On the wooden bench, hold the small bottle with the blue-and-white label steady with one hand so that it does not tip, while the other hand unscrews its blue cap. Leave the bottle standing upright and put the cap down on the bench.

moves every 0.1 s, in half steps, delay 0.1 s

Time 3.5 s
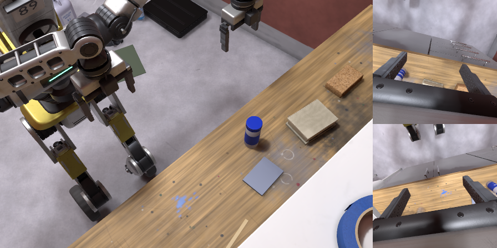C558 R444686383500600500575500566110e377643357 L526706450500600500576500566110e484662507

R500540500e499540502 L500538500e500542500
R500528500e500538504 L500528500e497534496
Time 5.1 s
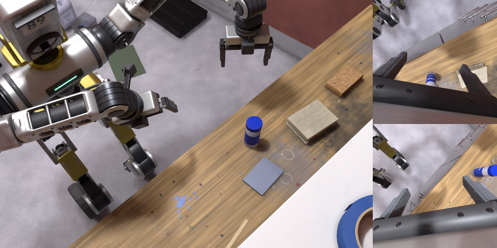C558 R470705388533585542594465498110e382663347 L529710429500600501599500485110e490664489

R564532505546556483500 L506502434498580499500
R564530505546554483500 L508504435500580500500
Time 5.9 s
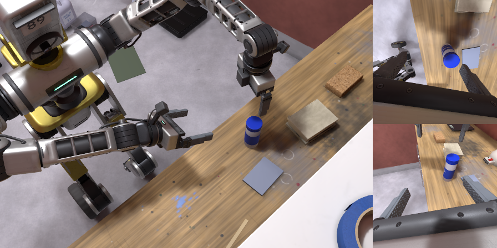C558 R498720388584539537547481414110e389672345 L532713401500600501524501403110e495667462

R563544495539550484500e563524540 L506512452498560499500
R554542495530536488500e555534532 L505510462500548500500
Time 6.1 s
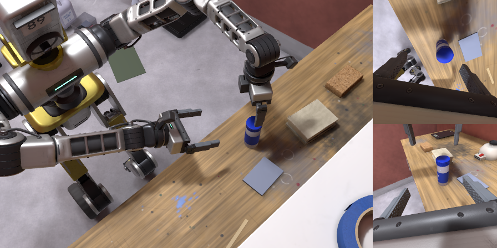C558 R505724388592529526529492405110e396675349 L533714396500600500501500400110e495669456

R541534498519522494500e542534523 L503508472500536500500e506520474
R522518500508512497500 L501502485498518499500e507516490
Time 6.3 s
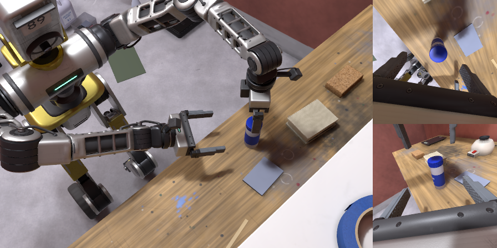C558 R509728388594525521522498402110e399677350 L533715393500600501489501401110e495670454

hold
hold
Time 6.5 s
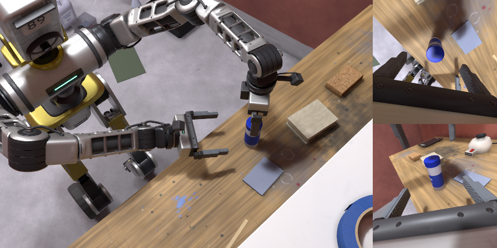C558 R511729388595524518519500402110e401680352 L533715392500600500484500401110e496672453

L500500500500500500500
hold
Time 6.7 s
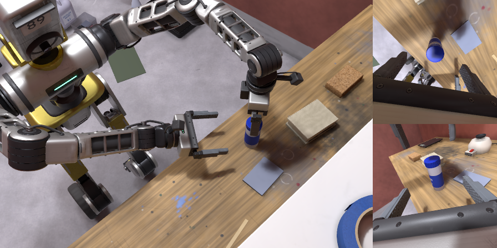C558 R511729388595524518519500402110e402679352 L533715392500600500484500401110e496672453

R502502501 L500502500500502500495
R517510502 L500502500500508500500
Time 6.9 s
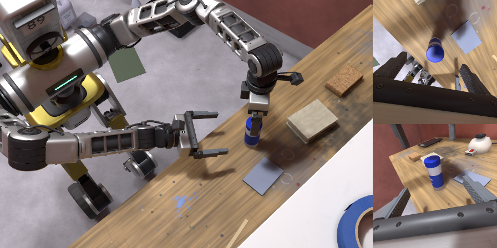C558 R511729388595524518519500402110e402680352 L533715392500600500484500401105e496672453

R533520505500500500488 L500504500500514500491
R553530511 L502506501500524500500
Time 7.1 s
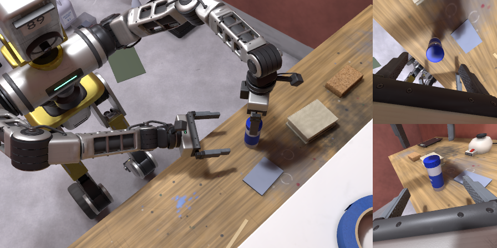C558 R514731388595524518519500402099e404683353 L533715392500600500479500402096e496672453

R567536513501500498480 L502506501500530500490
R573536514 L502506501500534500500
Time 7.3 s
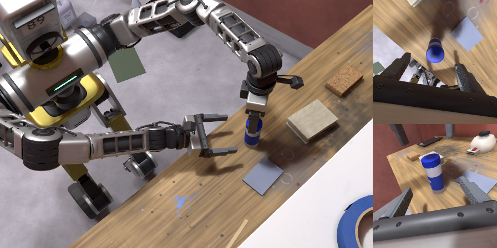C558 R522735390595524518519500402079e409689357 L533716392500600500468500405086e496673453

R570532512500500500491 L500506500500536500491
R557522511 L500506500500534500500
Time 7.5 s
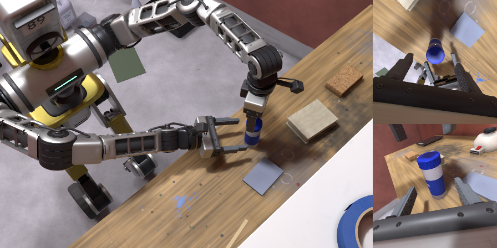C558 R529738391595524518519500402070e414697361 L533717392500600500455500411077e497673453

R543516508498500499496 L500506500501532498495
R533510505e514548525 L500504500501528498500
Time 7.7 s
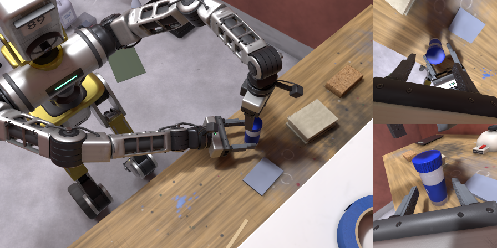C558 R534740392595524518519500402066e416703365 L533717392500600500445500417072e497673453

R525508504500500500500e512544517 L500504500500520500500
R513506502
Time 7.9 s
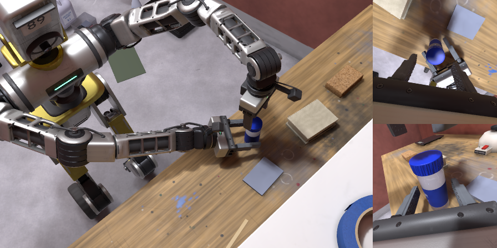C558 R537741393595524518519500402066e417708368 L533718392501600500438500422072e497674453

L500500500500502500500
hold
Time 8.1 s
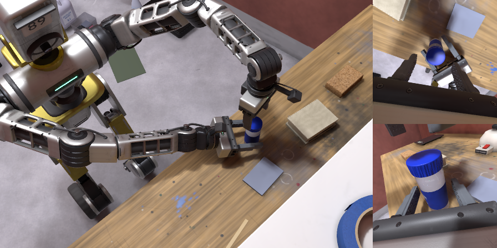C558 R538741393595524518519500402066e417708368 L533718392501600500437500422072e497674453

R500500500500500500460 L500500500
R501500498500500500460
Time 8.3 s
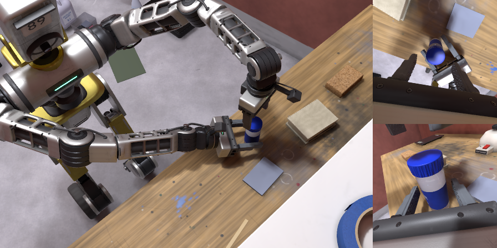C558 R538741393595524518519500402054e417708368 L533718392501600500437500422072e497674453

R500500500500500500460
R500500500500500500490
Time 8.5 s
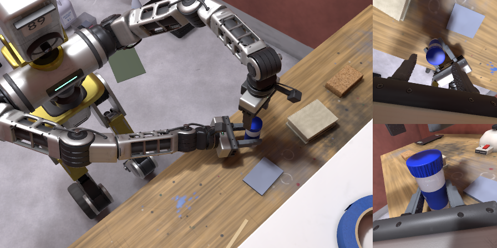C558 R538741393595524518519500402042e417709368 L533718392501600500437500422072e497674453

R500500500500500500490
R500500500500500500490
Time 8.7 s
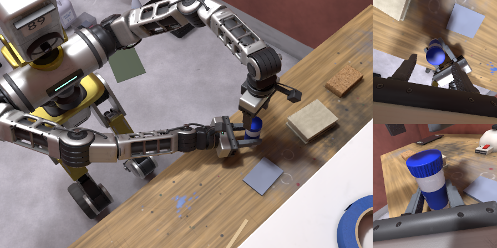C558 R538741393595524518519500402042e417709368 L533718392501600500437500422072e497674453

hold
hold
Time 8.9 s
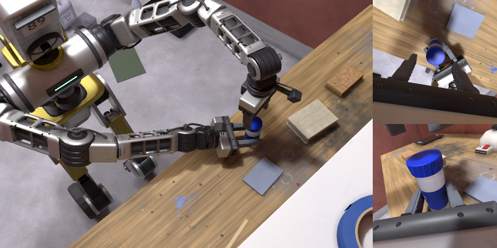C558 R538741393595524518519500402042e417709368 L533718392501600500437500422072e497674453

hold
hold
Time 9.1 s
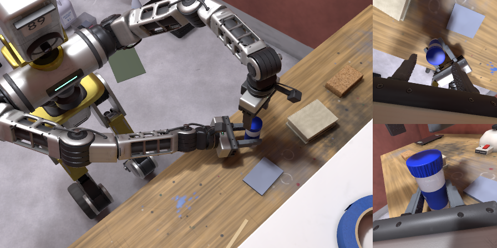C558 R538741393595524518519500402042e417709368 L533718392501600500437500422072e497674453

L498508499500508500500
L498518499502514501492
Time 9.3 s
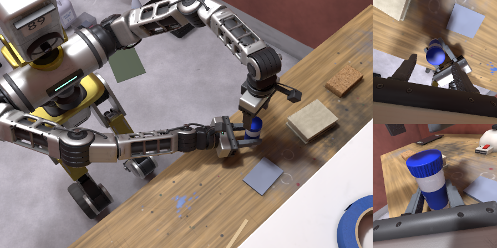C558 R538741393595524518519500402042e417709368 L533718392501600500436500424072e497674454

L499530497501520503500
L499534497499522502490
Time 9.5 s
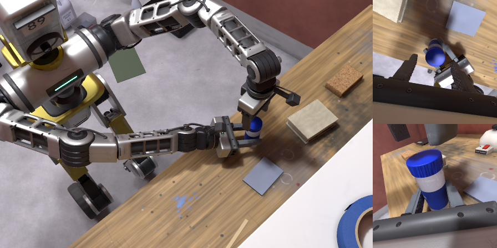C558 R538741393595524518519500402042e417709368 L533722392500600501430500428064e498676453

L500532500500520500500
L500524500500516500500
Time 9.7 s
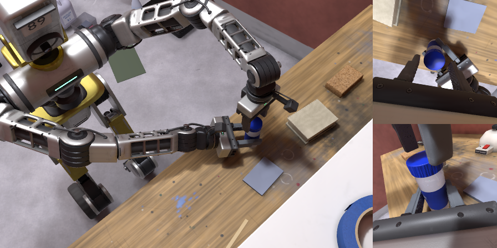C558 R538741393595524518519500402042e417708368 L533725392500600500425500434060e499677454

L500512500500510500500
hold
